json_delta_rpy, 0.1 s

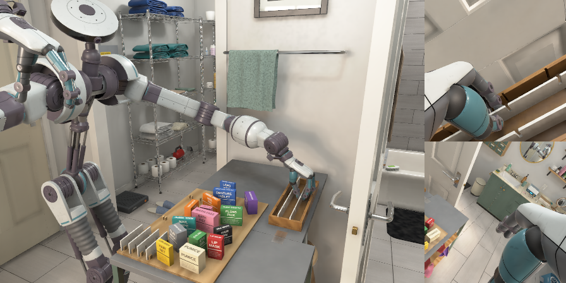R 405 -563 1390, 0 0 -100, 100 0 0, 119, tips 21 -14 152, 30 130 154, 6 130 155. L 921 206 861, 7 -5 -100, -99 15 -8, 1, tips 21 -46 153, 33 -68 154, 9 -67 154. Base. Camera 952 -1081 1490, -31 90 -29, 95 32 -1

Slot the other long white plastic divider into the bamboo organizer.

{"left": {"grip": 0.03, "thumb": {"thumb_x": 0.0, "thumb_y": 1.8, "thumb_z": 0.8}, "index": {"index_x": 0.1, "index_y": -1.0, "index_z": 0.3}, "middle": {"middle_x": 0.1, "middle_y": -1.2, "middle_z": 0.3}}}
